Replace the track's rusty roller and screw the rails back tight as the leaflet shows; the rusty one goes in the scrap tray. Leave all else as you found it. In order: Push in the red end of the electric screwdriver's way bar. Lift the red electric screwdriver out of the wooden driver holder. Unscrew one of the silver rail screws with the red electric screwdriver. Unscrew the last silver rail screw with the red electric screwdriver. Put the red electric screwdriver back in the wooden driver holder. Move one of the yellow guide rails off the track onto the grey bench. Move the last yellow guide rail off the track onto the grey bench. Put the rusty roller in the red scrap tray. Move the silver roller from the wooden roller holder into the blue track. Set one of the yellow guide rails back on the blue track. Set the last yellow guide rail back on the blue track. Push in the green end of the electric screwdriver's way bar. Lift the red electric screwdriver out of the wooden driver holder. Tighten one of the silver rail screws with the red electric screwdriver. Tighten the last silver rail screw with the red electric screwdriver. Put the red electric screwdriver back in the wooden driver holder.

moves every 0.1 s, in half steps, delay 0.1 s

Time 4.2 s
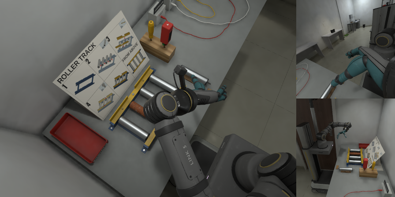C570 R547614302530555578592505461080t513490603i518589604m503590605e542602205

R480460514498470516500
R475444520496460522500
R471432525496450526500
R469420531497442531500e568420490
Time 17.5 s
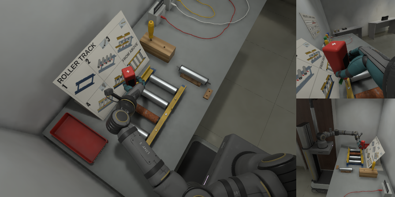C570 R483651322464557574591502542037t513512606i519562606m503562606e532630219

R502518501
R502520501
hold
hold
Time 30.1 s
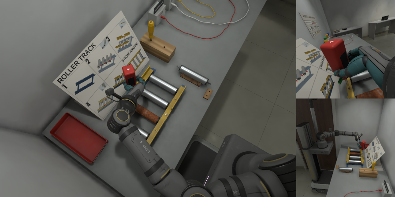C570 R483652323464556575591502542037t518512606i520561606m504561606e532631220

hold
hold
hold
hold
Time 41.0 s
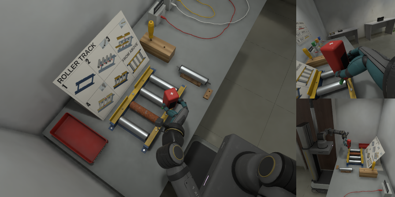C570 R522648297464555576591502542037t514512606i519561606m503561606e557631183

R501528503
R501524503
R501522503
R501520503
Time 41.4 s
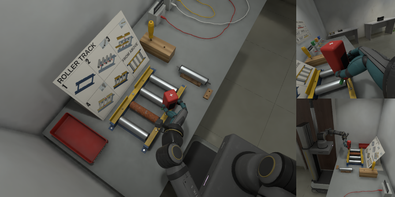C570 R522652297464555576591502542037t514512606i519561606m503561606e557633183

hold
R499514502
hold
hold
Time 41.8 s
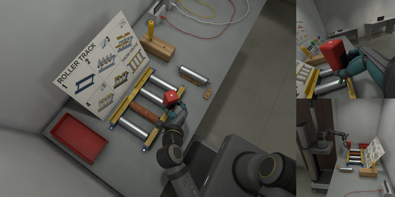C570 R523654297464554576591502542037t517512606i520561606m504561606e557633183

R499510504
hold
hold
hold
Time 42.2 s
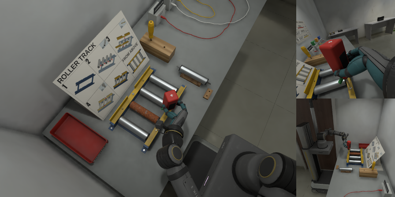C570 R523654297464554576591502542037t518512606i520561606m504561606e557633183

hold
hold
R496510505
hold
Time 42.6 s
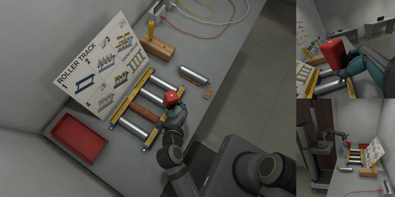C570 R523653297464554576591502542037t518512606i520561606m504561606e557633183

hold
R499510504
hold
R499510504
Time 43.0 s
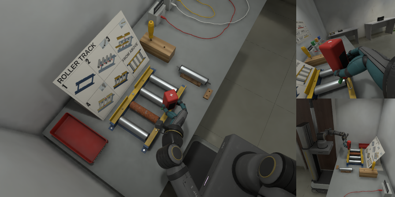C570 R523653297464554576591502542037t518512606i520561606m504561606e557633183

hold
hold
R499510504
hold
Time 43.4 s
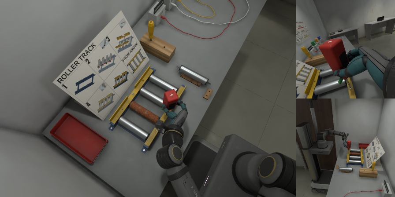C570 R523653297464554576591502542037t518512606i520561606m504561606e557633183

hold
hold
hold
hold
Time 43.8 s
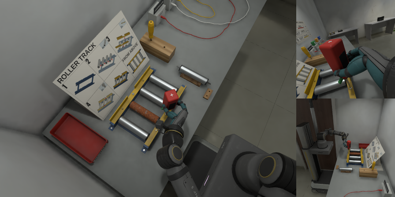C570 R523653297464554576591502542037t518512606i520561606m504561606e557633183

hold
hold
hold
R498506506
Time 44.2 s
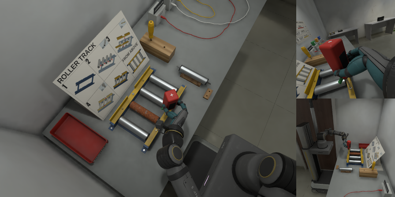C570 R523653297464554576591502542037t518512606i520561606m504561606e557633183

R498502506
R498498506
R499498504
R499496502
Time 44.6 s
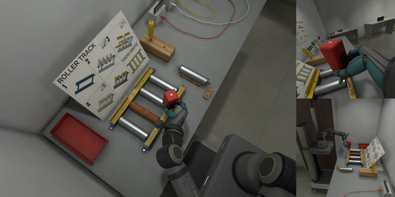C570 R523652297464554576591502542037t517512606i519561606m503561606e557633183

hold
R499496502
R499496502
R501494503
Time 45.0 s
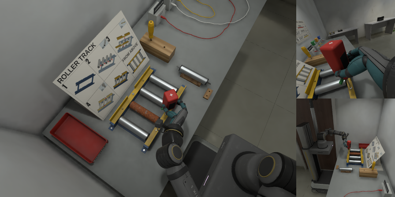C570 R522652297464555576591502542037t515512606i519561606m503561606e557632183

R501494503
R501494503
R501494503
R500492500
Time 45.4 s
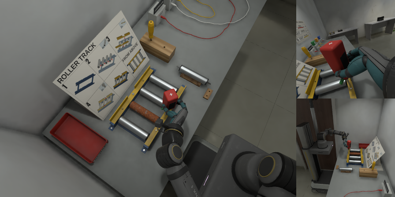C570 R522651297464555576591502542037t514512606i519561606m503561606e557632183

R501488503
R500472504500498500500
R497458514500496500500
R489456541502484501500
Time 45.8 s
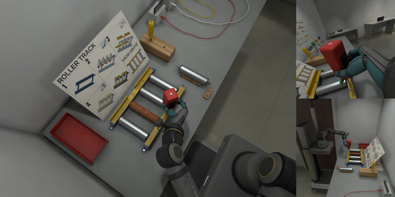C570 R522648298464555575591502542037t514512606i519561606m503561606e556630183

R479464571501472503500
R473472597503462503500
R473478610503458503500
R477480620506458502500
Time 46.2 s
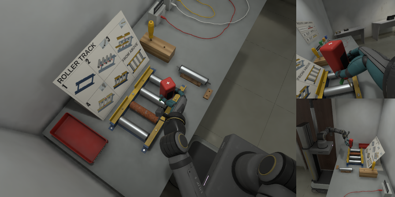C570 R519643307454554570584503554037t514512606i519561606m503561606e551622187

R483482626506460502500
R494484633505466504500
R504486634503472503500
R515486634503478503500
